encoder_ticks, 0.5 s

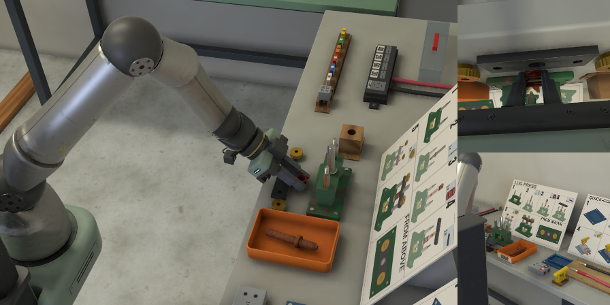R joints 68 40 24 120 -118 48 -36, 333 -490 18, 0 -76 -65, 100 0 0, 21. Torso joints 512. Base. Camera -672 -725 1132, 66 26 -70, 29 -95 -8
2824,2507,2326,3414,708,2589,1637,21,512,0,0,2048

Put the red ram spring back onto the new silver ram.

2844,2412,2351,3418,812,2548,1531,0,512,0,0,2048
